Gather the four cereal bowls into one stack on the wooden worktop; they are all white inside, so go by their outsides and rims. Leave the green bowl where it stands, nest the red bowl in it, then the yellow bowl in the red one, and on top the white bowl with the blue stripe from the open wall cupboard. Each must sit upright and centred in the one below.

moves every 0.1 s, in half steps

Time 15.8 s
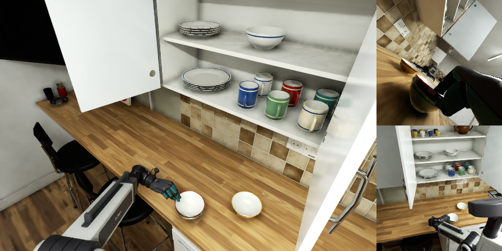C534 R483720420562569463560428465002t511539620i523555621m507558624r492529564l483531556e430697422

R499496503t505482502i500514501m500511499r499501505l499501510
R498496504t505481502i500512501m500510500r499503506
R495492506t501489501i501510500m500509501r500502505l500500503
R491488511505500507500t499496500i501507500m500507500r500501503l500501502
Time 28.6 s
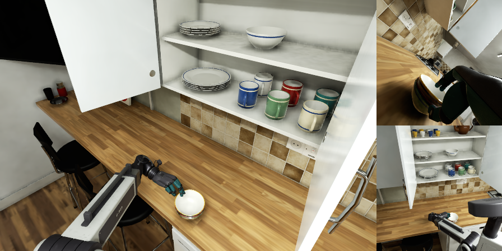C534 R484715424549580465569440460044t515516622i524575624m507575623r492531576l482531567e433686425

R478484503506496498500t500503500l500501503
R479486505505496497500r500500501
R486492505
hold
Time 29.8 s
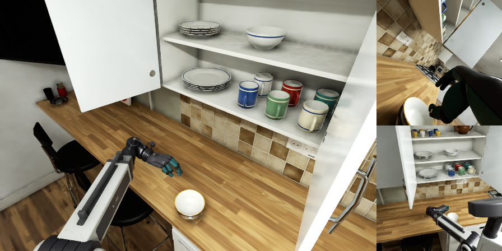C534 R483685430555579472571439465043t515519622i524576623m507576623r492532578l482532570e430663426

R526400524497488492500
R526400524497488492500
R527400522497488492500
R529400524497486492500
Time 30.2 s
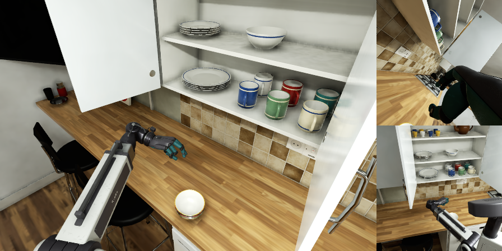C534 R488663435560576476571435472043t515519622i524576623m507576623r492532578l482532570e432647427

R529400524497486492500
R527400522497486492500
R527400522497486492500
R526400521499486491500
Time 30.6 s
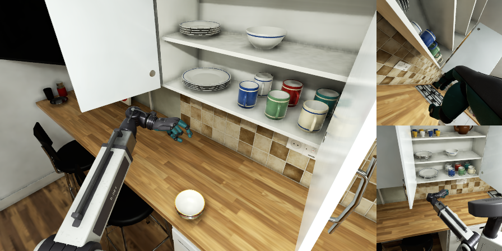C534 R494641439565573481571432481043t515519622i524576623m507576623r492532578l482532570e436630428

R526398521499486491500
R528398520499486491500
R528398520499486491500
R526398521499486491500
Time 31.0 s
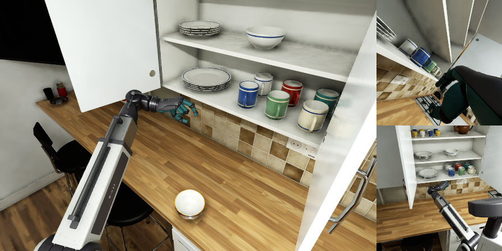C534 R500618444570570487569429488043t515519622i524576623m507576623r492532578l482532570e439613428

R525398519499486491500
R525400519500486493500
R525400519500486493500
R525398519499486491500
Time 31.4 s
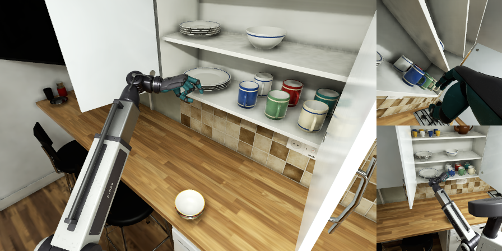C534 R505596448574567494567426496043t515519622i524576623m507576623r492532578l482532570e443596428

R524396517499486491500
R524398517502484492500
R524398517502484492500
R523396516500486490500
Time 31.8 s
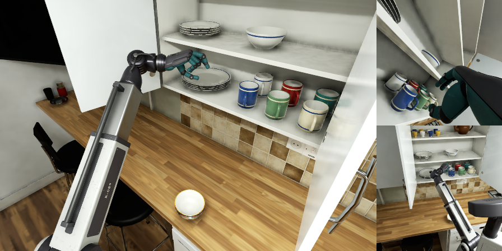C534 R511573451577563503563423503043t515519622i524576623m507576623r492532578l482532570e448578427

R523398516500486490500
R521402517502486492500
R520408515502486492500
R515426511501488494500
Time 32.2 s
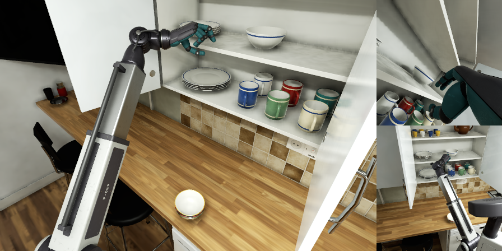C534 R515551454580559511558419508043t515519622i524576623m507576623r492532578l482532570e453561426

R510450508501492494500
R506476505
R502494506
hold
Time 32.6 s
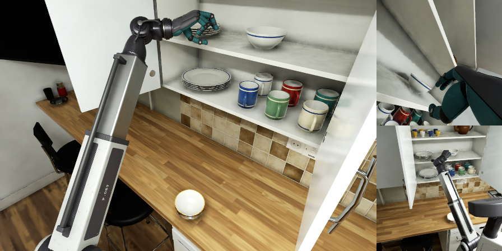C534 R517544455581557514556418510043t515519622i524576623m507576623r492532578l482532570e454556426

hold
hold
hold
hold
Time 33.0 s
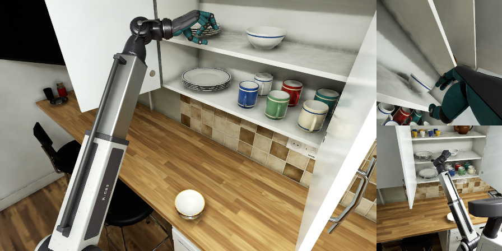C534 R517544455581557514556418510043t515519622i524576623m507576623r492532578l482532570e454556426

R501502504
hold
hold
hold
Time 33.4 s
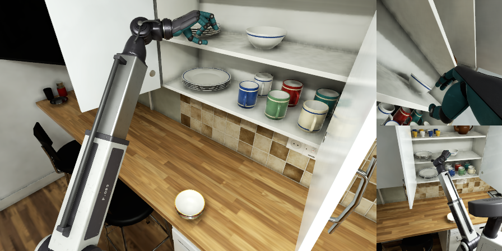C534 R517544455581557514556418510043t515519622i524576623m507576623r492532578l482532570e454556426

R522498507499494503500
R548494513499490506500
R574490520499484506500
R589490524499480506500
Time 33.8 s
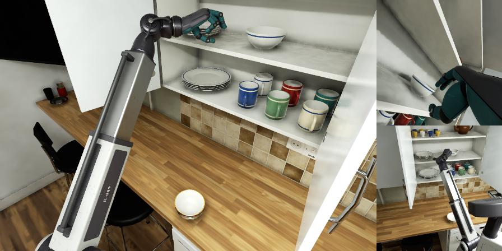C534 R526543458578559519558420515043t515519622i524576623m507576623r492532578l482532570e464553425

R592490522499480506500
R587490521499480506500
R567490517499484503500
R547492512498490501500
